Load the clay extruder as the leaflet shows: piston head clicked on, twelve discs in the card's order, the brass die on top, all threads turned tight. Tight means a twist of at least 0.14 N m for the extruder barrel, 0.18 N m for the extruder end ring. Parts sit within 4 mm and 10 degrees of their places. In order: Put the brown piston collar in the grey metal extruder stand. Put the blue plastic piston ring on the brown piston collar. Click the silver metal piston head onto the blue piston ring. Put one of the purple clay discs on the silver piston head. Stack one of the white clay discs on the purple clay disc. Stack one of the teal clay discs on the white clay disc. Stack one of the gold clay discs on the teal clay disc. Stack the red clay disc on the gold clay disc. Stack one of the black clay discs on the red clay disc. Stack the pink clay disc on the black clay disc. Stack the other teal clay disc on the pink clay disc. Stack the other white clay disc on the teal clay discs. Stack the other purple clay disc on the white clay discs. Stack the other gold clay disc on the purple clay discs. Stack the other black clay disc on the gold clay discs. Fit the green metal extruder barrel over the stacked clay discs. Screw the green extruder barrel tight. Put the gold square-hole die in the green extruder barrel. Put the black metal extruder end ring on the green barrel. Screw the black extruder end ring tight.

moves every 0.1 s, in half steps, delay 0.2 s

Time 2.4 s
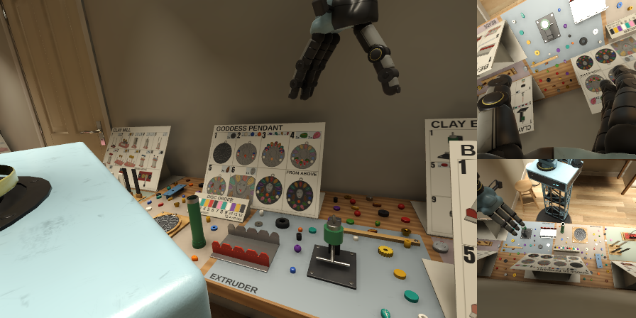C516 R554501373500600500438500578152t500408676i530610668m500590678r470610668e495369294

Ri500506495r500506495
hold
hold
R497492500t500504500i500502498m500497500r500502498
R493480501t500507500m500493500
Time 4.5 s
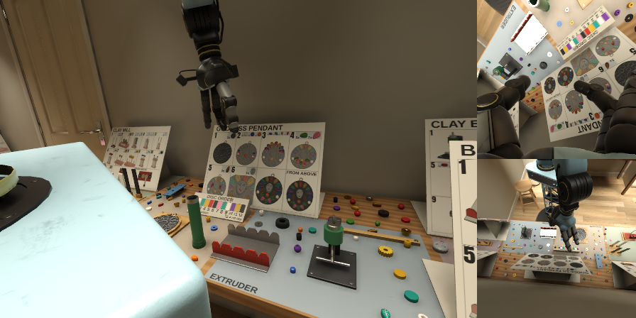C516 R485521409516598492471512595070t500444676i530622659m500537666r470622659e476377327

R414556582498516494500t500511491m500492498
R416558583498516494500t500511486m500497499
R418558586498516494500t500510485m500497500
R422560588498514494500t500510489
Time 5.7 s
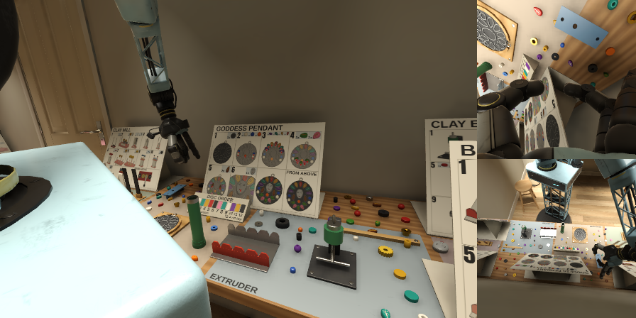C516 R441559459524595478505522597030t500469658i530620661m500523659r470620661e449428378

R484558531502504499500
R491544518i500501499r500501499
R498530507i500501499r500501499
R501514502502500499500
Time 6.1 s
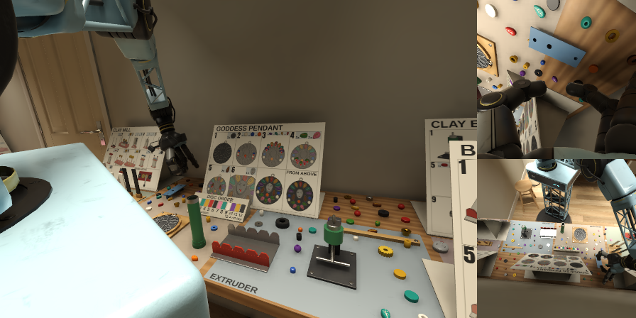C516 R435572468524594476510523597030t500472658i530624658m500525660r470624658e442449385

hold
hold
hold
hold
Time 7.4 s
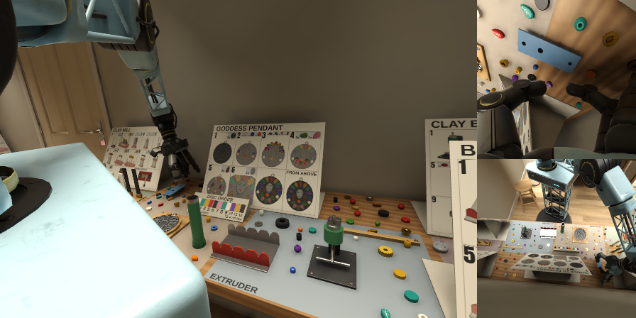C516 R436577470524594476510522597030t500472658i530623658m500526660r470623658e441456387

R500510500
R502508499
hold
R500502500
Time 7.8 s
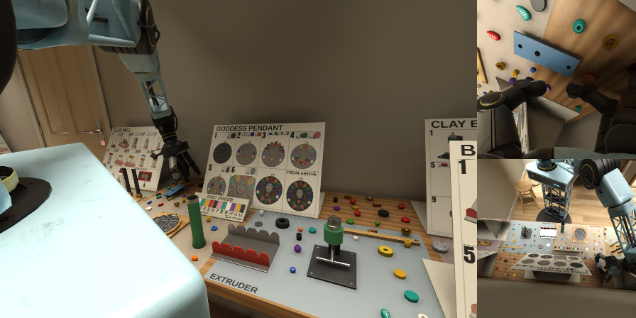C516 R436580470524594477510522597030t500472658i530623658m500526660r470623658e441457387

R500502500
R499504498
R500504497
R502504499
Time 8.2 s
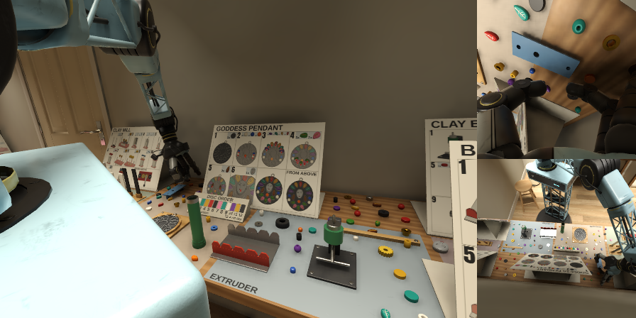C516 R436581470524594477510522597030t500472658i530623658m500526660r470623658e441458388

R502504499
hold
R500502500i500502498
R500502500i500502498
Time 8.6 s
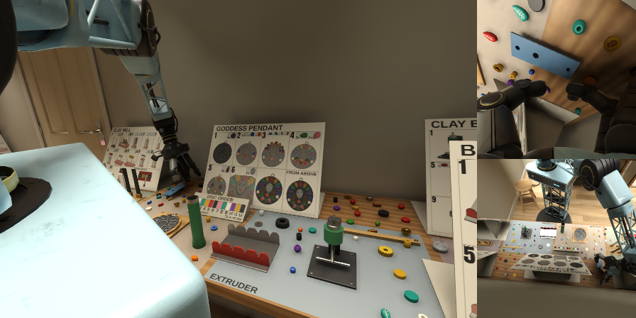C516 R436582470524594477510521597030t500472658i530623658m500526660r470623658e441458388

hold
Ri500503497
hold
hold
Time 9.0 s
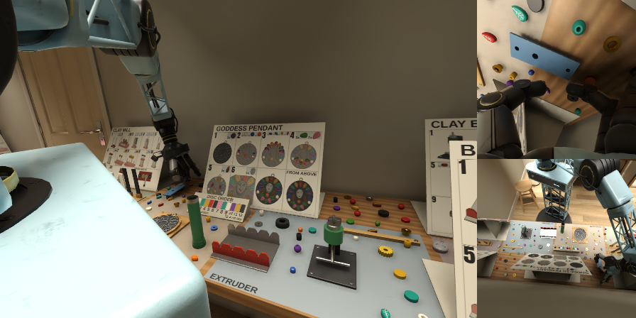C516 R436582470524594477510521597030t500472658i530624658m500526660r470623658e441458388

R500504500i500505495
R502506499i500503497
R503504495497500500500i500503497
R507502489i500503497
R508502485i500502497
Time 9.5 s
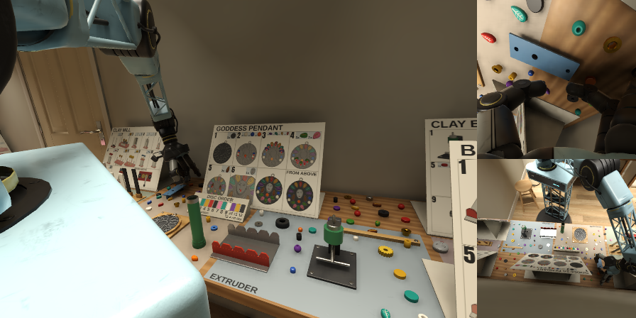C516 R436583470524594477510521597030t500472658i530626656m500526660r470623658e441458388

R512502483i500502497
R512500480i500501498
R512500477i500501498
R512500477i500500498
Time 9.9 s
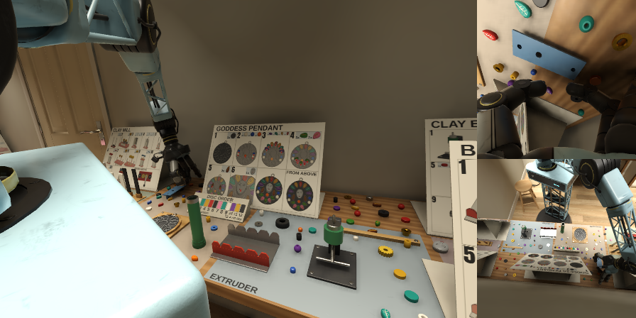C516 R438583467524594477510521597030t500472658i530628654m500526660r470623658e442456387

R513500479i500501498
R513502479i500501497
R512502480i500502497
R510500481i500502496
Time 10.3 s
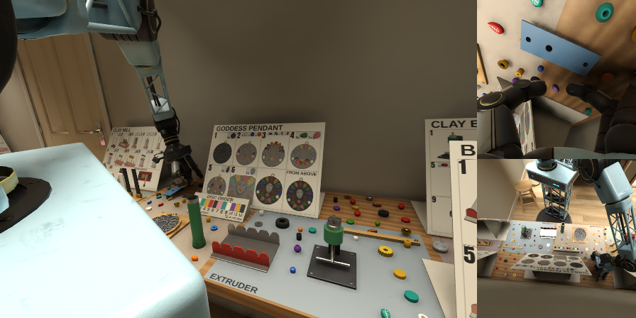C516 R440583462524594477510521597030t500472658i530626655m500526660r470623658e444449386

R508502485i500503496
R507502489i500504495
Ri500504494
R502496499i500505494
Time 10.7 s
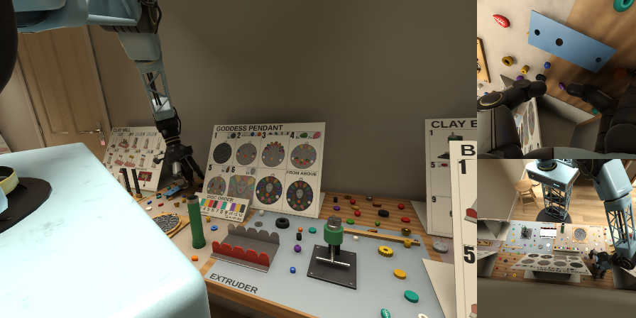C516 R442583459524594477510521597030t500472658i530626655m500526660r470623658e445447385

R500490500i500505493
R500480500i500506492
R500470500i500502497
R500468500i500500501
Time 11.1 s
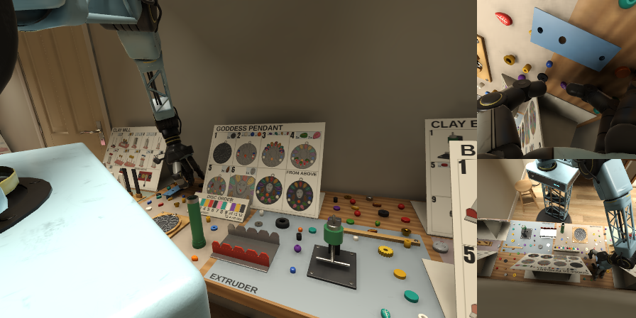C516 R442582459524594477510522597030t500472658i530628654m500526660r470623658e445445384

R500472500i500499501
R500484500i500499501
Ri500498502
hold
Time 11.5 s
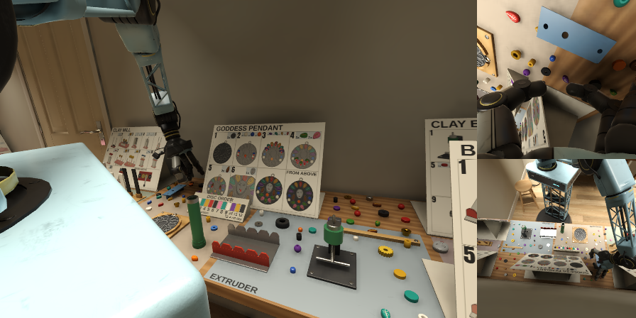C516 R442576459524594476510522597030t500472658i530627655m500526660r470623658e445442383

hold
R501488502501508502500m500499500
R501476504503516503500t500502499i500497502m500497499r500499500
R502472509507528505500t500501500i500499500m500499500r500501499
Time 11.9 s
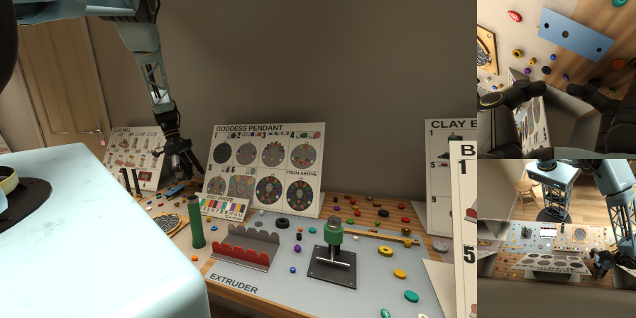C516 R442575459524594476510522597030t500472658i530625657m500526660r470623658e445442383

R500478513509540508500t500502499i500499500m500498499
R501482517512552511500t500501500i500502498m500500501r500503497
R501486520515560511500i500502499r500505496
R501490523519564510500i500501500
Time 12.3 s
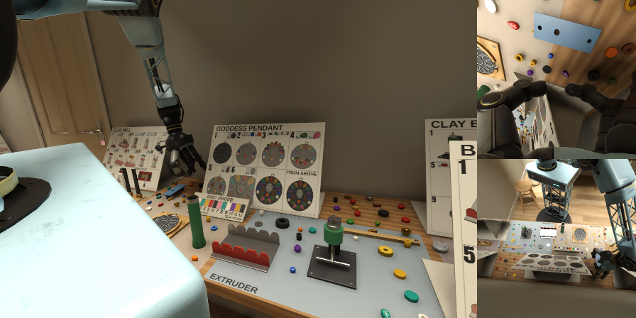C516 R442571461516596476528519594027t500473658i530623658m500524660r470621660e448439382

R499494524519566507500
R499498524519566505500i500499501r500503497
R499500527521566503500
R497502528521566501500
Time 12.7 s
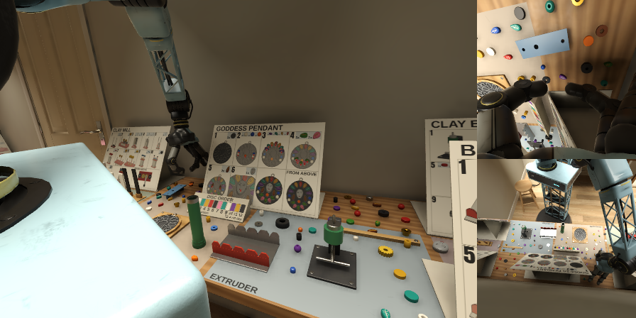C516 R442569465501599484566511574027t500474658i530625657m500524661r470624658e452435381

R496504529522568498500
R494510534520568496500
R492512540519568492500
R491520546518564490500
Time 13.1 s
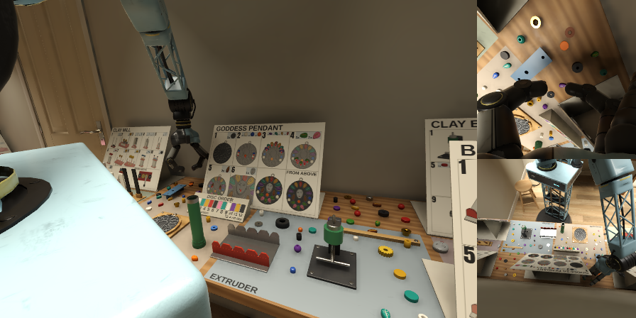C516 R441570472497600499593504535027t500474658i530624657m500524661r470622659e449432379

R489528553517560489500
R490538557512546490500
R491544555508530491500
R494544539505516496500
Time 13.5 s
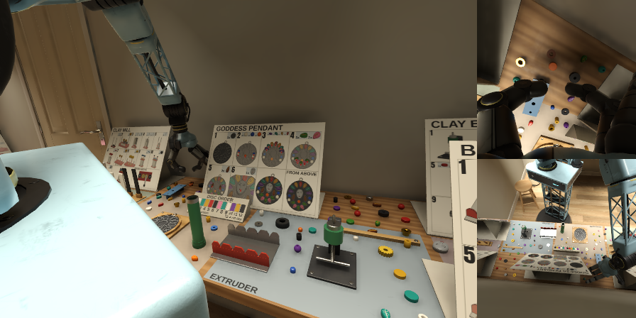C516 R440574482505599511599496488027t500474658i530624657m500524661r470622659e436437380

R495536522503506497500
R501520507
hold
hold
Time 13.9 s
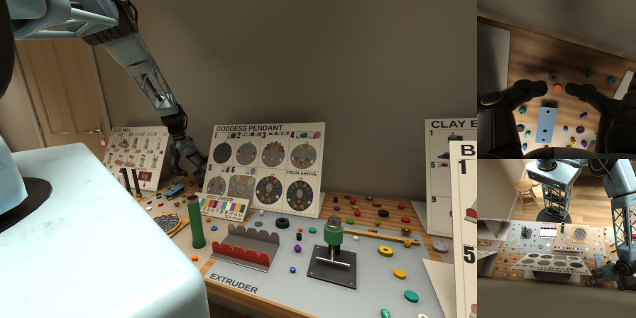C516 R438583491511599513596493473027t500474658i530624657m500524661r470622659e430452384

hold
hold
hold
R502502499500498500500
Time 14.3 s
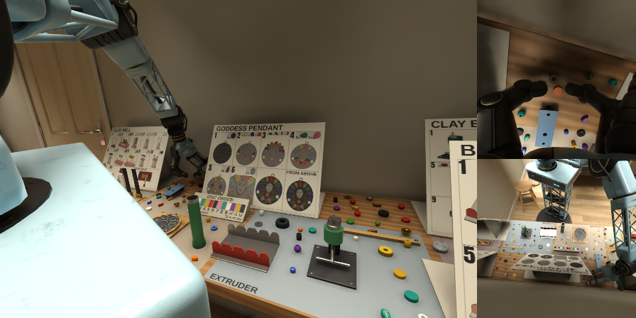C516 R438583490511599513596493474027t500474658i530624657m500524661r470622659e430452384

R502506499500494500500
R502510496500492500500
R502510496500492500500
R500510497
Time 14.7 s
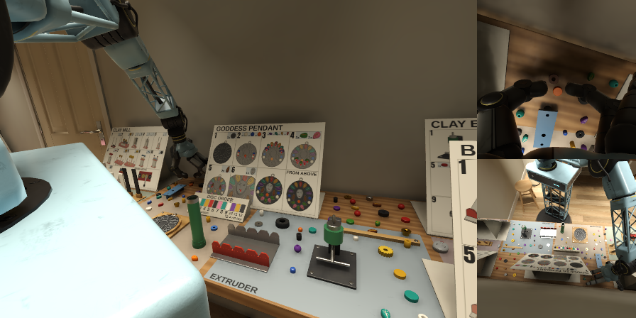C516 R439584490511599513597493476027t500474658i530624657m500524661r470622659e431452384

R502510499
R500512500
R500510500
R499510498
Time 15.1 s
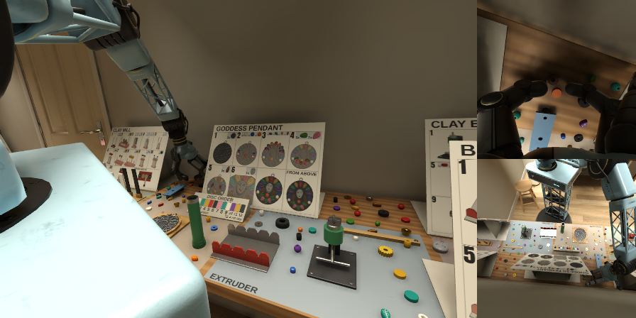C516 R439587490510599514597493479027t500474658i530624657m500524661r470622659e431453385

R499510498
R498508501
R498506504
hold
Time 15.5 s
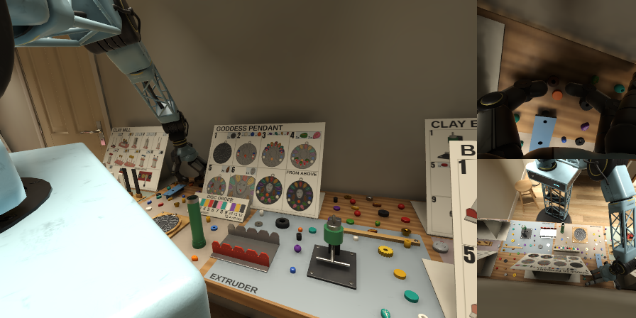C516 R439589490510599514597493479027t500474658i530624657m500524661r470622659e431455385

R500502500
R500502500
R500504500
hold
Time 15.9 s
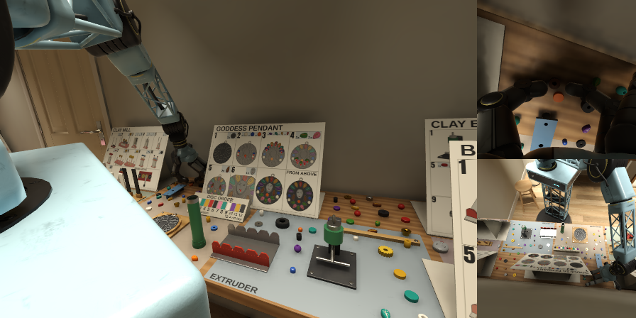C516 R438590490510599514597493479027t500474658i530624657m500524661r470622659e431456385

R500502500
R500502500
R500504500
hold
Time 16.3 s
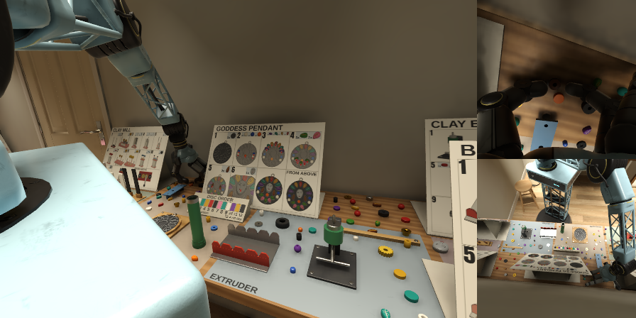C516 R438590491510599514597493479027t500474658i530624657m500524661r470622659e431456386

R502502499
R502504499
R500500500
Rt500500501
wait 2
R502500499t500499501
hold
Rt500500501m500499500r500502498
Rt500504500m500495499
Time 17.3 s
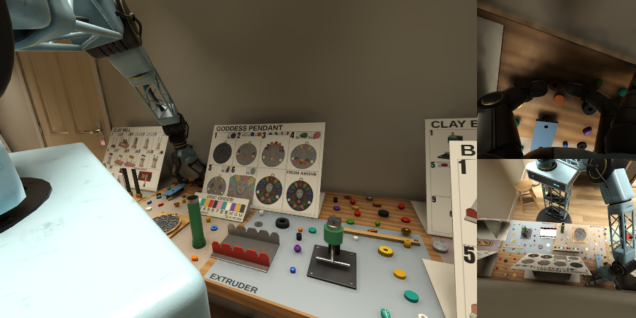C516 R438591491510599514597493479027t500474658i530624657m500524661r470622659e431457386

Rt500505500m500494500
Rr500503497
Rt500504500m500495500
Rm500495500
Rt500503500m500495500
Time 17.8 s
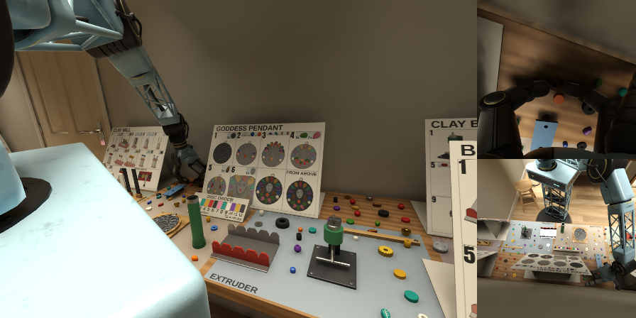C516 R438591491510599514597493479017t500478658i530624657m500519660r470621660e431457386

Rt500501500m500498500
Rt500500499i500499501m500497498r500503498
Ri500496503r500499500
Rt500502499i500495505m500496498r500498502
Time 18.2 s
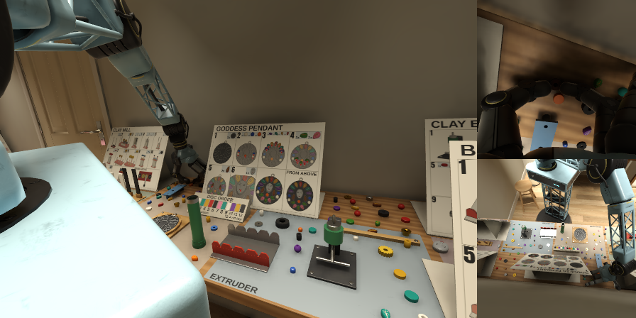C516 R439591491510599514597493479013t500479658i530624657m500515661r470621660e431457386

R499500498i500494505r500494504
Ri500493506r500492506
Ri500494504r500494504
Ri500497502r500495503
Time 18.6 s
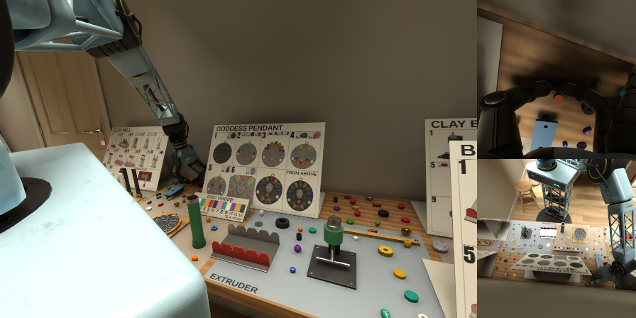C516 R438591490510599514597493479012t500479658i530618663m500515660r470616664e431457386

R500490500i500501499r500497502
R500476500
R500454500
R503434497500498500500
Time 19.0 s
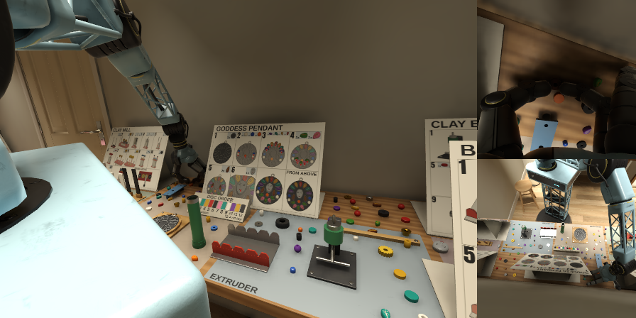C516 R438590491510599514597493479012t500479658i530611668m500515660r470611667e431456385

R505420496
R506414498
R506414498
R506412498
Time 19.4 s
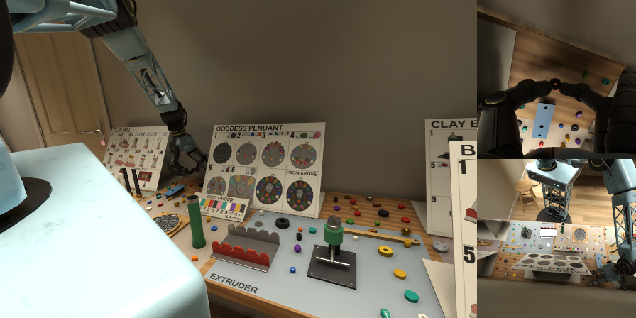C516 R439574490510598514598493480012t500479658i530613666m500515660r470611667e431444382

R503412497
R502412499
R497414503
R494414502
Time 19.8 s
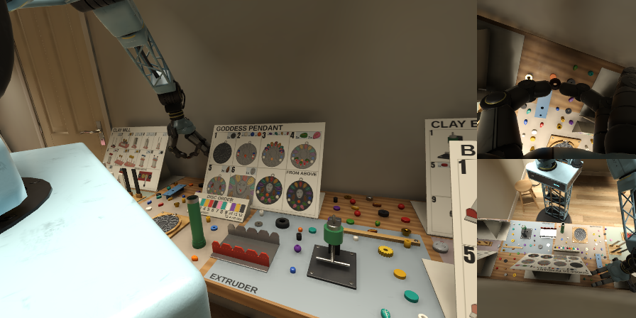C516 R439558490510598514598493480012t500479658i530614666m500515660r470611667e432435378

R494414502
R496412501
R500412497
R505410491
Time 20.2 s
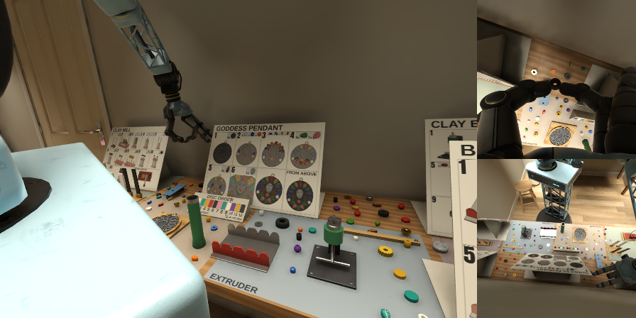C516 R438540490510598514598493480012t500479658i530614666m500515660r470611667e432427374

R515416480498496501500
R527430467498490501500
R543454446500486500500
R558476423500480500500
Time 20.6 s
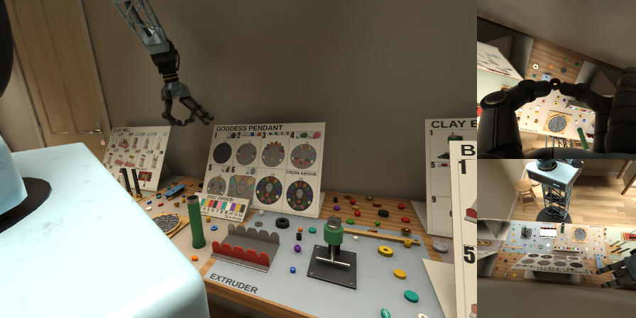C516 R440522488510599514598493482012t500479658i530614666m500515660r470611667e434417369

R568494404498476501500
R576508395498474501500
R578518391498474501500
R578522391499472498500
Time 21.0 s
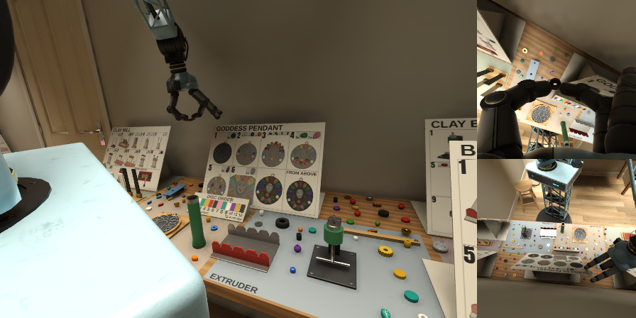C516 R453518471507598516600494497012t500479658i530614666m500514660r470611667e441401358

R577524392499472498500
R577526392498472501500
R580526392498474501500
R580528392498474501500
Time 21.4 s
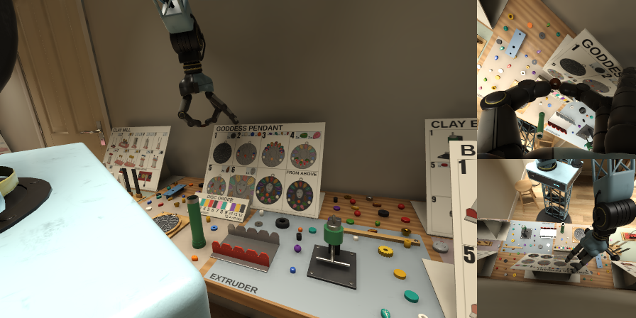C516 R471523446503598518598493520012t500479658i530614666m500514660r470611667e456385342

R577528392497472500500
R577528392497472500500
R576526395498474501500
R575528399498476501500
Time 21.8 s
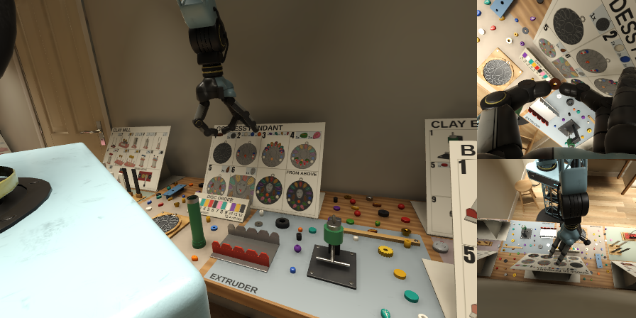C516 R485529426500598518593493537012t500479658i530614666m500514660r470611667e465380334

R571526404497476500500
R567526405497476500500e547492466
R567526405498476501500e534492472
R569526404498476501500e525496480
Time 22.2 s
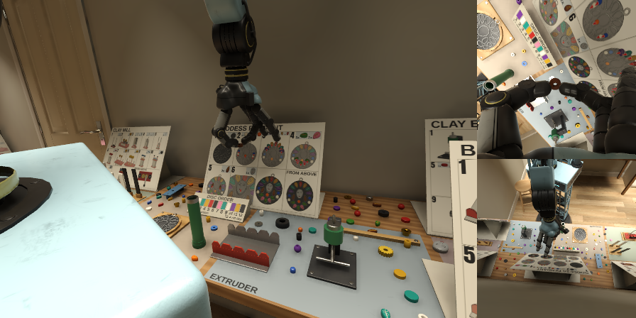C516 R500534406497599517584494553012t500479658i530614666m500514660r470611667e478377325

R571528404498476501500e521498485
R571528404497474500500e521502491
R570528403497474500500e523504494
R569528404497476500500e535504489
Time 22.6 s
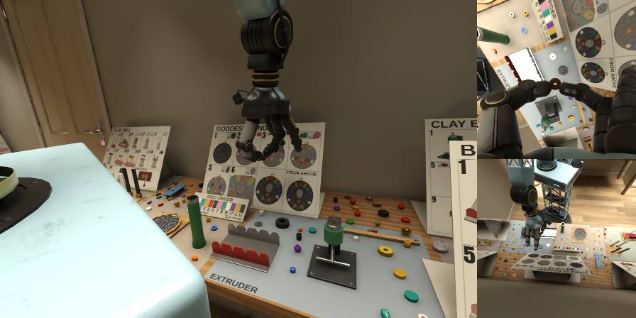C516 R514540386493599516574494567012t500479658i530614666m500514660r470611667e485375319

R568528404498476501500t500503498m500498499e551506481
R568528407500476500500
R567528408499476498500
R559526417497478500500
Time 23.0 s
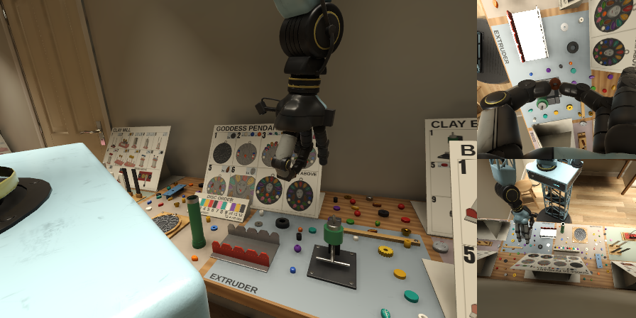C516 R529546366490599514560495580012t500479658i530614666m500515660r470611667e493376316

R550524432497482500500
R537524451499488498500
R523520468499492498500
R512516483
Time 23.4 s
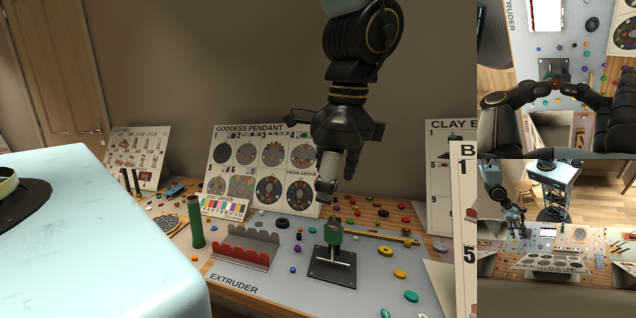C516 R540551350488599512548495588012t500480657i530614666m500515660r470611667e505379310

R505508493
R502502499500500500500
hold
hold
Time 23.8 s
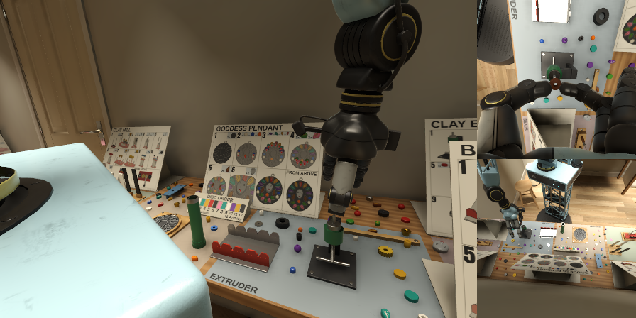C516 R543554347488599511546495589012t500480657i530614666m500515660r470611667e510381309

R500502500
R500506500
R500510500
R500512500
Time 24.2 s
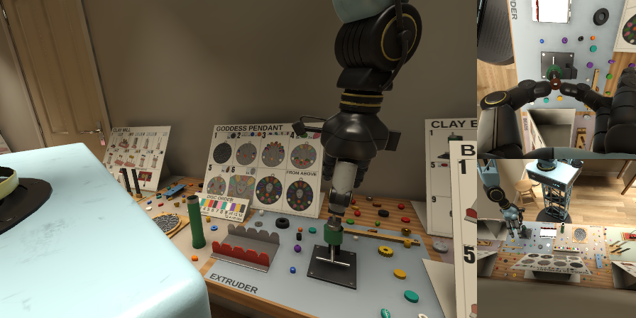C516 R542554347488599511546495589012t500480657i530614666m500515660r470611667e510381309

R497512500
R497512500
R498512501
R500512500
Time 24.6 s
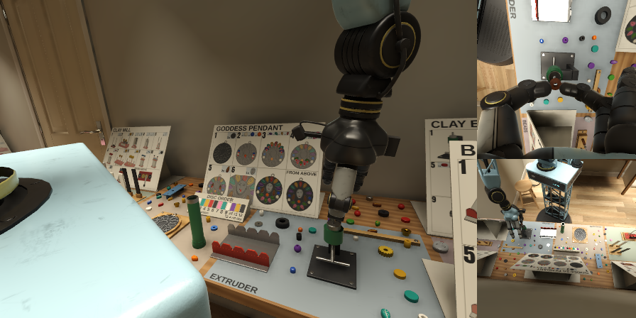C516 R542556347488599511546495589012t500480657i530614666m500515660r470611667e512382310

R500512500
R500512500
R500510500
R502512499
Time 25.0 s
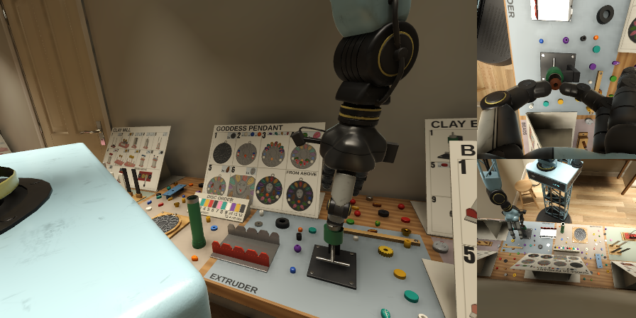C516 R542559347488599511546495589012t500480657i530614666m500515660r470611667e515384311

R502512499
R502512499
R500512500
R500512500
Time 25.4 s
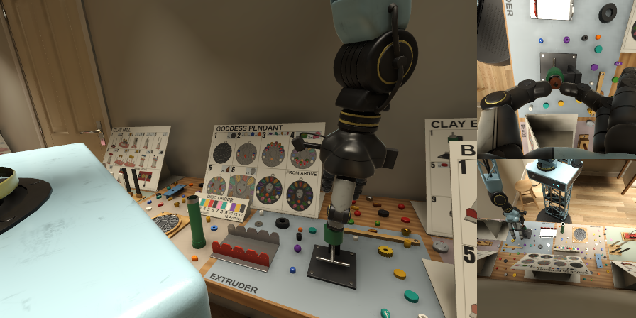C516 R542562347488599511546496589012t500480657i530614666m500515660r470611667e516385312

R500508500
R500504500
R500500500
hold
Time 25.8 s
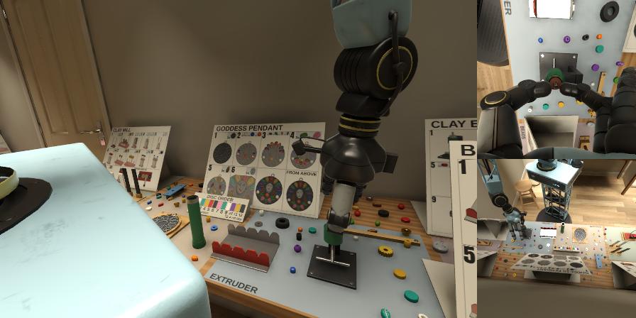C516 R542563347488599511546495589012t500480657i530614666m500515660r470611667e518387312

hold
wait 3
Rt500501500i500502499m500498500
R500498500t500501500i500501500m500499500
Rt500499500m500501500
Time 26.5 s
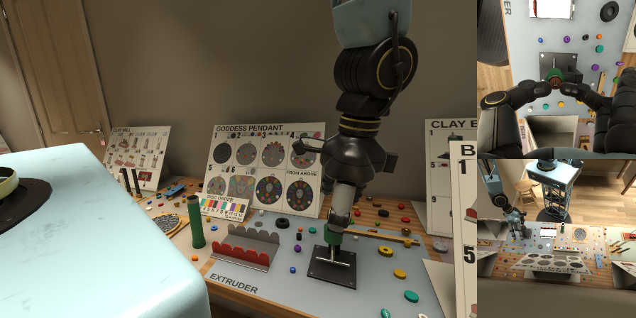C516 R542563347488599511546495589012t500480657i530614666m500515660r470611667e518387312

R498496501
R497486500t500498500m500502500
R491472502497498500500t500496500i500505496m500506500r500506496
R475466508492492499500t500493500i500507495m500509500r500510493e452478511
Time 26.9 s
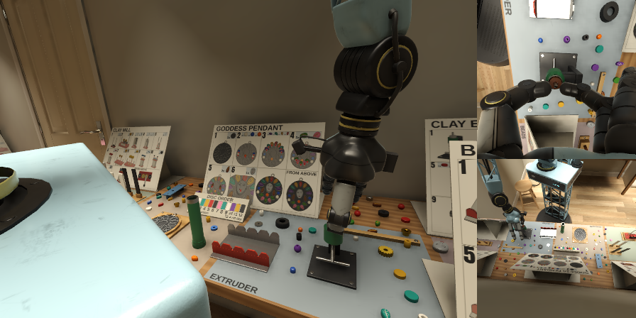C516 R542563347488599511546495589013t500479657i530613667m500516660r470611667e517386312

R456472516485488497500i500506495m500508500r500511492e444480523
R443482522479484497500i500506495r500508494e438488538
R434492524476482496500i500506494r500504496e438496551
R430496525475482495500i500505495r500502498e441500554
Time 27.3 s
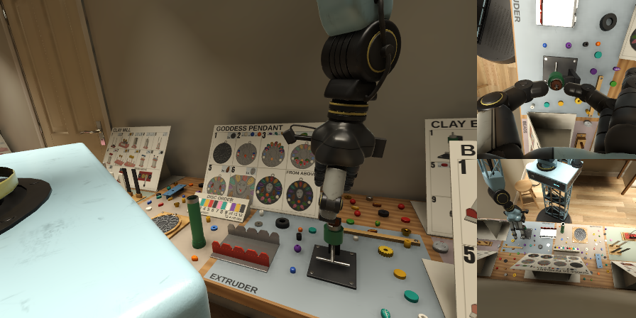C516 R536556349489599504540501591028t500473657i530618662m500524660r470622660e506382316

R421500527471480493500r500503497e441506557
R412504532470478492500e443512560
R402508535468478490500e447520565
R390510540463476487500i500501500r500504496e454530572
